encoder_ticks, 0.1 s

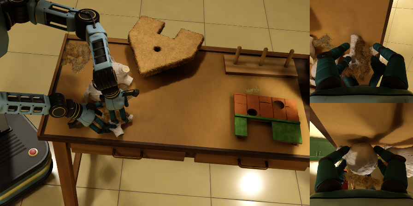R joints 86 -18 -114 47 -82 17 95, 558 280 37, 38 72 -59, -89 46 0, 53, tips 19 -34 131, 19 35 131, -19 44 131, -19 -42 131. L joints 89 38 -85 68 -108 98 -11, 596 313 95, 6 27 -96, 77 -62 -13, 52, tips 19 34 131, 19 -34 131, -19 -34 131, -19 34 131. Torso joints 562. Camera 1375 -338 1342, -45 47 -76, 67 74 7
3027,1843,752,2588,1115,2239,3134,53,19,-34,131,19,35,131,-19,44,131,-19,-42,131,3064,2478,1077,2827,821,3168,1922,52,19,34,131,19,-34,131,-19,-34,131,-19,34,131,562

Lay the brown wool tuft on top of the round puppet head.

3024,1843,754,2585,1117,2241,3129,38,19,-32,131,17,32,131,-20,38,131,-20,-36,131,3065,2463,1076,2801,822,3175,1927,42,19,29,131,19,-29,131,-19,-29,131,-19,29,131,562
